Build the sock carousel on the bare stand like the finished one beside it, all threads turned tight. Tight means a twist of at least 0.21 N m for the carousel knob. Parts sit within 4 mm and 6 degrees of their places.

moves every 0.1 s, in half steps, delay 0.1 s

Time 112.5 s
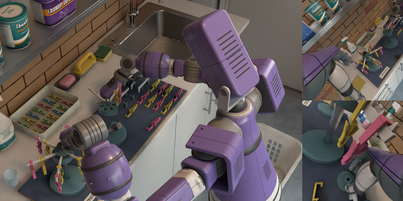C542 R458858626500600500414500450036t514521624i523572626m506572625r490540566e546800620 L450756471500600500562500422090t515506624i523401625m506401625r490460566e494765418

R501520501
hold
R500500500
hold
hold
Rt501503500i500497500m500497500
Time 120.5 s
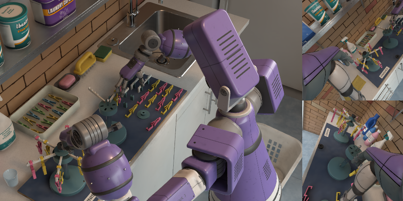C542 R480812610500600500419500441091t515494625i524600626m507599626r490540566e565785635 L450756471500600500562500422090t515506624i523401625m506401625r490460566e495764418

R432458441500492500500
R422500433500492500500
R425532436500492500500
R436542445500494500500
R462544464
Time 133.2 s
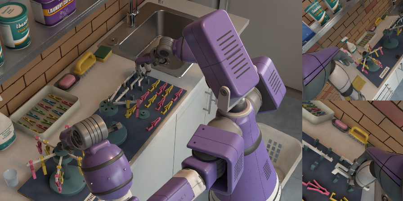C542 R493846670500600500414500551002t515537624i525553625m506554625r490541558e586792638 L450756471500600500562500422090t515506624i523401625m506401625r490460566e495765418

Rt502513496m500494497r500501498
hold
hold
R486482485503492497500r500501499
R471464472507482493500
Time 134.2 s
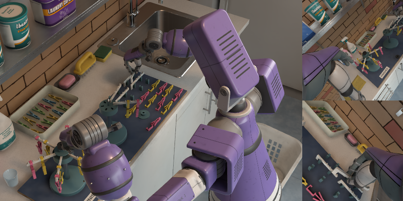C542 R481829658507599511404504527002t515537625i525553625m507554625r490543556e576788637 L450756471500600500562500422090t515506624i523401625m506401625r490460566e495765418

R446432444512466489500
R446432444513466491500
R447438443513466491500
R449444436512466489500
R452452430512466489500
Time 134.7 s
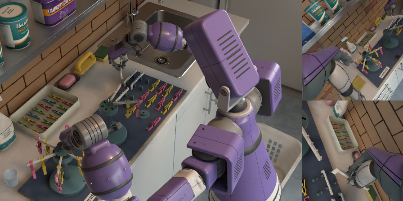C542 R466811642511596526401513495002t515537625i525553625m507554625r490543556e556779632 L450756471500600500562500422090t515506624i523401625m506401625r490460566e495764418

R454464423512466489500
R455474419512466489500
R457482412513466491500e445476464
R460490406513466491500e448478461
R464498405512468489500
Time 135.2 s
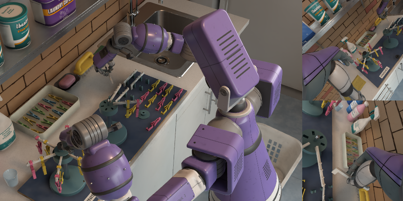C542 R455804623510591539408523469002t515537625i525553625m507554625r490543556e543774625 L450756471500600500562500422090t515506624i523401625m506401625r490460566e495765418

R464502405510468491500
R467508411510470491500
R473516430509476492500t503513496i497493498m499493496r500501500
R485526457504484496500
R495530486
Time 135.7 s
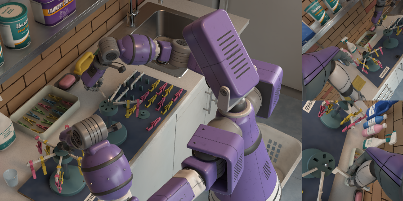C542 R447807601506587550421534449002t516537625i524554626m506553625r490543556e530772612 L450756471500600500562500422090t515506624i523401625m506401625r490460566e495764418

R501522501
hold
R500502500
hold
R500500500499500499500
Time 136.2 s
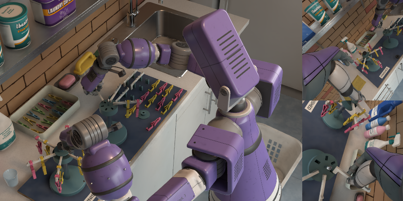C542 R447810601505587549421534449002t516537625i524554626m506553624r490544556e530774612 L450756471500600500562500422090t515506624i523401625m506401625r490460566e495764418

R499502501493496490500
R497506503488492481500
R496508501488492484500
R497510500492494491500t501513496m500495498
R499508499496498496500
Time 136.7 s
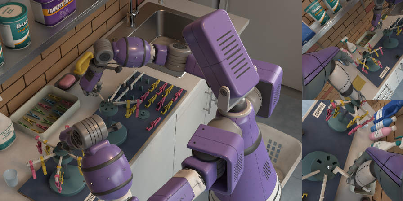C542 R446811601512589543428538442002t516537625i524554626m506553624r490544556e527773608 L450756471500600500562500422090t515506624i523401625m506401625r490460566e495764418

R502506496
R500504494
R502504496497500503500
R501504501487498504500
R504504507476496506500
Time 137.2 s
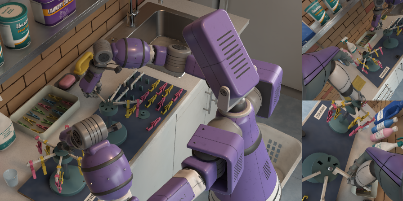C542 R446812600512590541428536441001t515537625i523553626m507553625r490544556e527773608 L450756471500600500562500422090t515506624i523401625m506401625r490460566e495764418

R505504514470496509500
R505504514468498510500
R504506513468498510500
R504506513468496510500
R504506513468496510500
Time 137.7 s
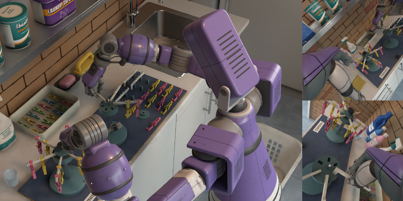C542 R447814602503599513428511431002t515537625i523553626m507553625r490544556e532780614 L450756471500600500562500422090t515506624i523401625m506401625r490460566e495764418

R505506512470496509500
R502508509480498505500
R501512504491500502500
R500516500
R501518501
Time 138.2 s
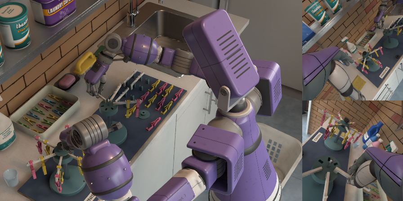C542 R447817604498600498429497430002t515537625i523553626m507553625r490544556e534784615 L450756471500600500562500422090t515506624i523401625m506401625r490460566e495764418

R500514500
hold
R500500500
hold
Rt502510497i499495498m499495498
Rt501503499i500498499m500498499
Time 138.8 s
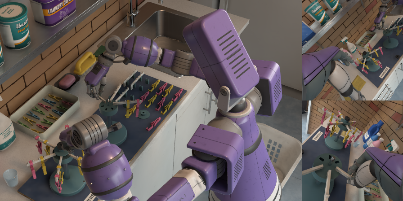C542 R447818604498600498429497430002t515537625i523553626m507553625r490544556e534784615 L450756471500600500562500422090t515506624i523401625m506401625r490460566e495764418

Rt500499500i500501500m500501500
Rt500499500i500501500
Rt500498500i499502500m500502500
Rt500498500i499502500m500503500
Rt500495500i499507500m500506500r500499502
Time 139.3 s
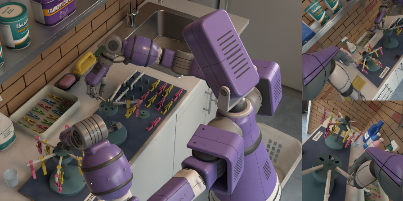C542 R447818604498600498429497430007t515534625i523556626m507556625r490544556e534784615 L450756471500600500562500422090t515506624i523401625m506401625r490460566e495764418

Rt500494499i500510499m500509500r500499505
Rt500496499i501508499r500499505
Rr500499505
R500498500i501501500r500499505
R500480500r500499504e500482503
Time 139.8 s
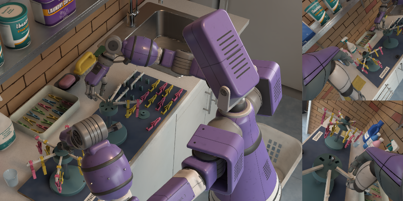C542 R447818604498600498429497430021t515529624i524565625m507564625r490542563e534784615 L450756471500600500562500422090t515506624i523401625m506401625r490460566e495764418

R503462506500502500500r500499503e502476509
R519460529500512500500r500499502e520484525
R535476552499524499500m499500500e542502543
R545486570499532499500e560508551
R549498577499536499500e566512551
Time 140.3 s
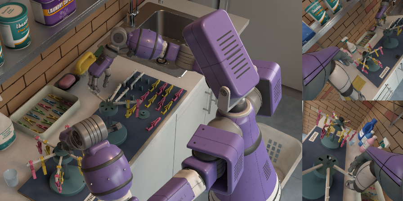C542 R453811613499600498419498441021t515529624i524565625m506564625r490540566e542782623 L450756471500600500562500422090t515506624i523401625m506401625r490460566e495764418

R548500576500538500500
R549504571501538499500
R551508567501538499500
R553516563500536500500
R554526556500538500500
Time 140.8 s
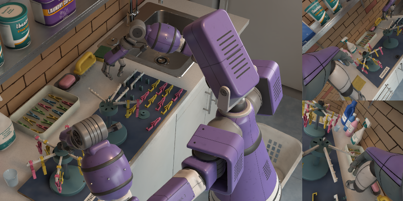C542 R466813631498600499404498472021t515529624i524565625m506565625r490540566e560785633 L450756471500600500562500422090t515506624i523401625m506401625r490460566e495764418

R555532548499538499500
R558540539500538497500
R558546534501536499500
R561554528501536499500
R563560524500536500500
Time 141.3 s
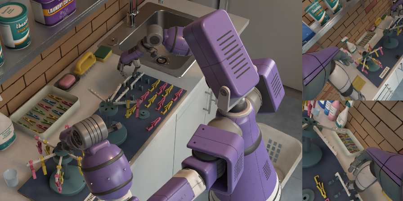C542 R480822641499600500400499502021t515529624i524565625m506565625r490540566e575789637 L450756471500600500562500422090t515506624i523401625m506401625r490460566e495764418

R561562519499538499500e571504506
R561564519499538499500
R561564519500538500500
R561564519501536499500
R557564518500534497500
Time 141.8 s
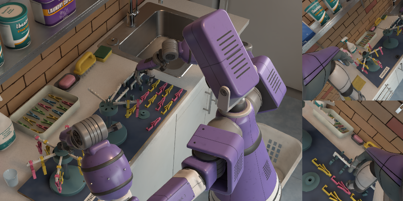C542 R498840647499600500408499538021t515529624i524565625m506565625r490540566e596791638 L450756471500600500562500422090t515506624i523401625m506401625r490460566e495765418

R549564515499530499500
R532554508500520500500
R513540502
R501522501
hold
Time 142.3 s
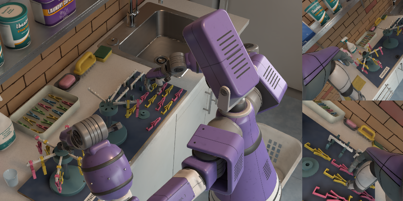C542 R505852649500600500414500551021t515529624i524565625m506565625r490540566e601793637 L450756471500600500562500422090t515506624i523401625m506401625r490460566e495765418

hold
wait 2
R499520499
R499540499
R500548500
R500538500
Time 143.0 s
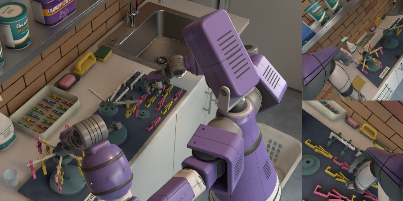C542 R505857649500600500414500551021t515529624i524565625m506565625r490540566e600796636 L450756471500600500562500422090t515506624i523401625m506401625r490460566e495765418

R500522500
hold
hold
R501500499t500501500i500498500m500498500
Rt500504500i500495500m500495500
hold
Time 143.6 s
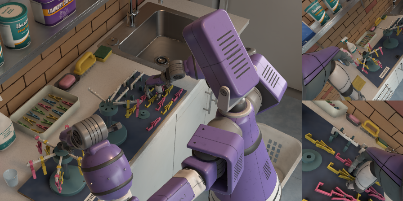C542 R505861649500600500414500551020t515529624i524564625m506564625r490540566e600797635 L450756471500600500562500422090t515506624i523401625m506401625r490460566e495765418

Ri500495500m500495500
Rt500503500i500495500m500495500
Ri500495500m500495500
Rt500499500i500494500m500495500
Rt500503499i499498499m500499499
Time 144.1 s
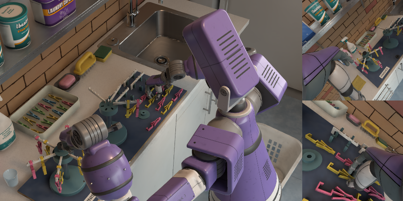C542 R505861649500600500414500551010t515533624i524557626m506557626r490540566e600797636 L450756471500600500562500422090t515506624i523401625m506401625r490460566e495764418

Rt501509497i499497498m500498498r500500498
Rt501516495i498496498m500496497r500500497
R500498500i499495498
R500486500i499494498m500494497r500500497
R500470500i499493497r500500497
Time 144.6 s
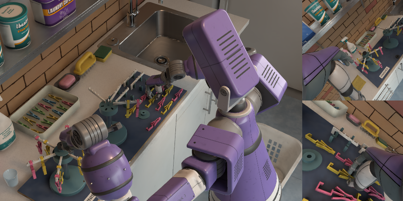C542 R505861649500600500414500551007t515535623i524557625m506557625r490540563e600796636 L450756471500600500562500422090t515506624i523401625m506401625r490460566e495765418

R500458500
R500454500r500500497
R499462501
R500476500499500499500r500501497
R500486500
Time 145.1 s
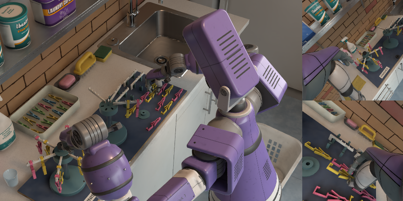C542 R505851649500600500414500551007t515534624i524556625m507556625r490540559e601793637 L450756471500600500562500422090t515506624i523401625m506401625r490460566e495765418

hold
Rt502512496r500501498
hold
R499500499499500501500
R492496491487498507500
R485492487473498512500
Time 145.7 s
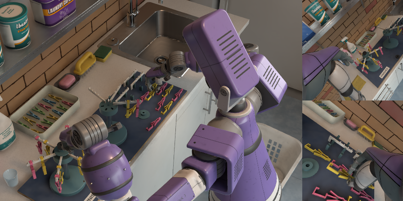C542 R505850648499600499414500551007t515534623i524556625m507556625r490542556e601792637 L450756471500600500562500422090t515506624i523401625m506401625r490460566e495765418

R479488484465498516500e501490501
R478486482464498517500
R478486482464498517500
R480490481464498517500
R480488481464498517500
